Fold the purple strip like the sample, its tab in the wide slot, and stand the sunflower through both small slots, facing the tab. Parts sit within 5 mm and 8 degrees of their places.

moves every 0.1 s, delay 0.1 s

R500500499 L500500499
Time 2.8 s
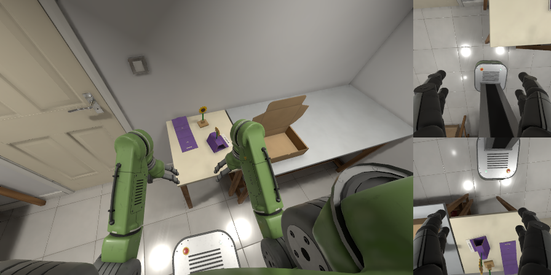C552 R530644320500600500402500481126t518426647i518574647m482574647r482426647e548609250 L453644311500600500598500519126t518574647i518426647m482426647r482574647e450609239

B500502498
B501507491
B502514481
R498499499 B503522471
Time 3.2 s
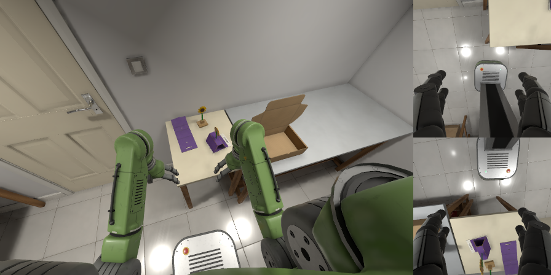C552 R530644320500600500402500481126t518426647i518574647m482574647r482426647e548609251 L453644311500600500598500519126t518574647i518426647m482426647r482574647e449609239

B504529462
B506536453
B507542445
B508548438
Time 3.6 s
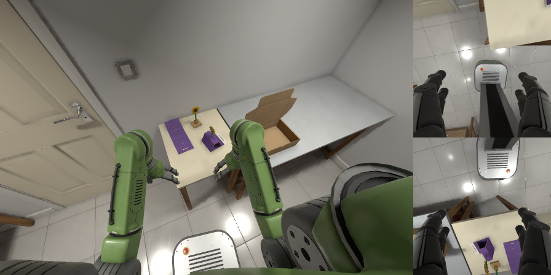C552 R529644320500600500402500481126t518426647i518574647m482574647r482426647e549609252 L453644311500600500598500519126t518574647i518426647m482426647r482574647e451609238

B509552431
B510557425
B511560421
B512563418
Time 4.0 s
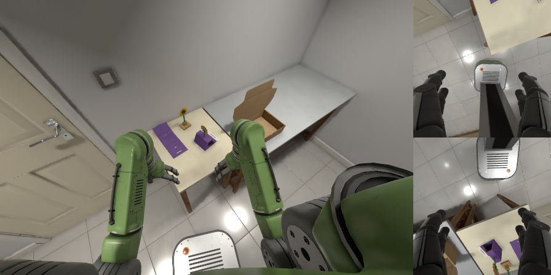C552 R530644320500600500402500481126t518426647i518574647m482574647r482426647e550609252 L453644311500600500598500519126t518574647i518426647m482426647r482574647e452609238

B513564415
B513565413
B513566412
B513565414
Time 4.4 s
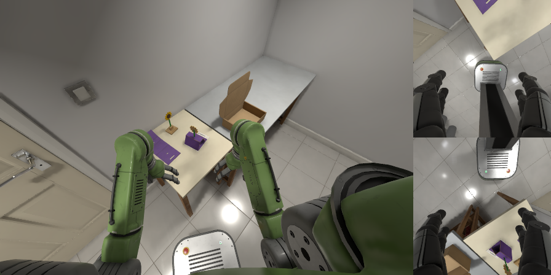C552 R530644320500600500402500481126t518426647i518574647m482574647r482426647e548609251 L453644311500600500598500519126t518574647i518426647m482426647r482574647e450609240

B512563416
B511561420
B510558424
B510554429
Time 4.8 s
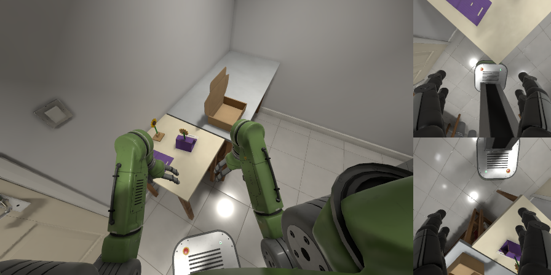C552 R530644320500600500402500481126t518426647i518574647m482574647r482426647e551609252 L454644311500600500598500519126t518574647i518426647m482426647r482574647e453609238

B509549434
B508544441
B506539449
B505533458
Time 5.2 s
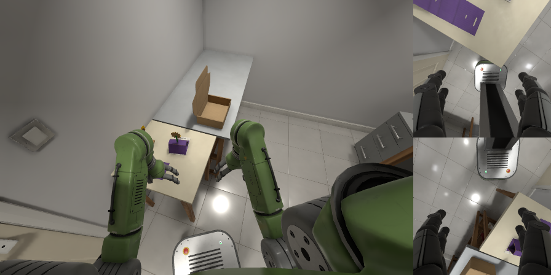C552 R530644320500600500402500481126t518426647i518574647m482574647r482426647e551609252 L454644311500600500598500519126t518574647i518426647m482426647r482574647e453609239

B504525467
B503517477
B501510486
hold
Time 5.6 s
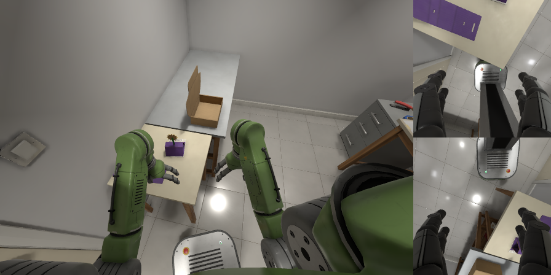C552 R531644320500600500402500481126t518426647i518574647m482574647r482426647e550609251 L454644311500600500598500519126t518574647i518426647m482426647r482574647e452609239

hold
hold
hold
hold
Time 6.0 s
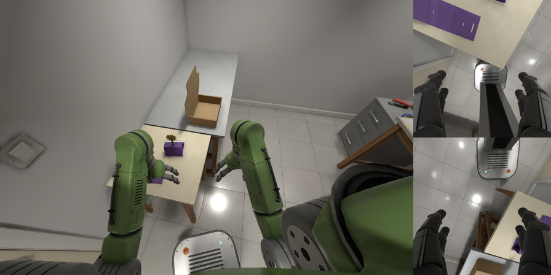C552 R530644320500600500402500481126t518426647i518574647m482574647r482426647e548609250 L453644311500600500598500519126t518574647i518426647m482426647r482574647e449609239

hold
R487506503500503499500 L495502502500493501500t500497500i500502500m500502500r500498500
R476512506500506499500 L490505505501485503500t500491503i500513504m500513504r500487504
R464519510500506499500 L478511512501479504500t500498500i500502500m500502500r500498500
